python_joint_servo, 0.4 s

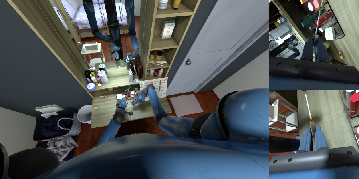R joints 2 12 71 49 -102 100, 443 -65 86, -26 75 -61, 92 1 -39, 13. L joints -38 -17 111 -32 -44 90, 462 21 157, 83 -18 -53, -28 69 -67, 13. Torso joints 731. Base. Camera 98 -13 893, 52 -10 -85, -19 -98 0
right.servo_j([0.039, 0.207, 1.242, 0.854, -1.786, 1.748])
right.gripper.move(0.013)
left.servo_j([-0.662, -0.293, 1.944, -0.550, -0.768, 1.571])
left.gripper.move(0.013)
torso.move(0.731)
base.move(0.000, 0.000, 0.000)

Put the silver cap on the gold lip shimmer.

right.servo_j([0.039, 0.206, 1.246, 0.855, -1.788, 1.751])
right.gripper.move(0.000)
left.servo_j([-0.685, -0.285, 1.921, -0.580, -0.767, 1.610])
left.gripper.move(0.000)
